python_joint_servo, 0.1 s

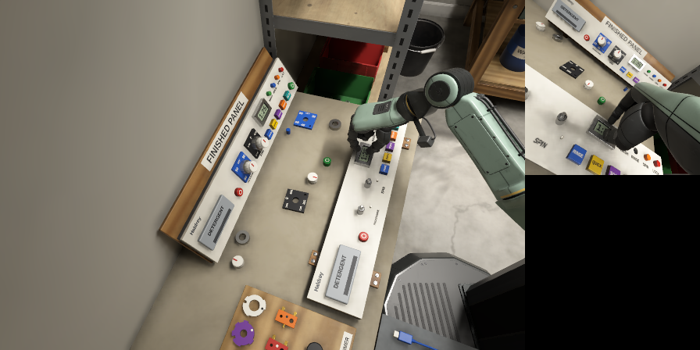R joints 62 -1 110 24 -79 -39, 377 -349 911, 1 0 -100, 93 -36 1, 3, tips 20 40 148, 21 72 150, 8 52 90, -13 48 80. Torso joints 762. Camera 562 160 1646, 10 -51 -85, -99 -2 -10
arm.servo_j([1.078, -0.020, 1.911, 0.417, -1.384, -0.684])
arm.gripper.move(0.003)
arm.move_thumb(0.020, 0.040, 0.148)
arm.move_index(0.021, 0.072, 0.150)
arm.move_middle(0.008, 0.052, 0.090)
arm.move_ring(-0.013, 0.048, 0.080)
torso.move(0.762)

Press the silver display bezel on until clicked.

arm.servo_j([1.080, -0.025, 1.902, 0.418, -1.369, -0.693])
arm.gripper.move(0.002)
arm.move_thumb(0.020, 0.041, 0.148)
arm.move_index(0.022, 0.072, 0.151)
arm.move_ring(-0.013, 0.048, 0.079)
